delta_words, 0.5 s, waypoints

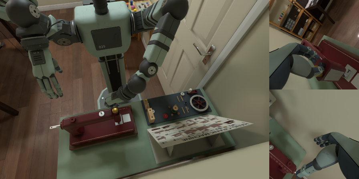R -248 371 261, 0 100 0, 24 0 -97, 81, tips 13 -10 103, 18 89 104, 3 90 105, -11 90 102. L -97 592 286, -4 100 -4, 100 4 6, 19, tips 13 -23 104, 20 -55 105, 5 -56 106, -8 -35 54. Base. Camera 849, 0 85 53, 100 0 0

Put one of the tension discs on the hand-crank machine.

R right 0 tipaway 0 L up 23 close 1t500500500m500500500r500500501 B500500500
